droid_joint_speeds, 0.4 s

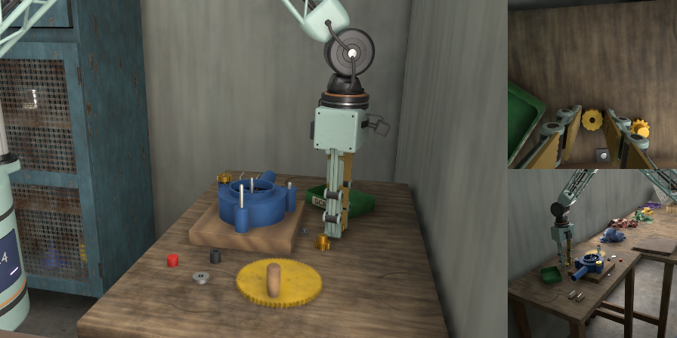R joints -10 45 94 0 41 22, 846 144 26, 0 0 -100, -21 -98 0, 37. Torso joints 30. Base. Camera 877 -734 407, -22 93 -30, 97 23 1

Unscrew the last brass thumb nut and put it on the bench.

[0.00, -0.02, 0.00, 0.00, 0.02, 0.02, 0.76, 0.000, 0.000, 0.000, 0.000]
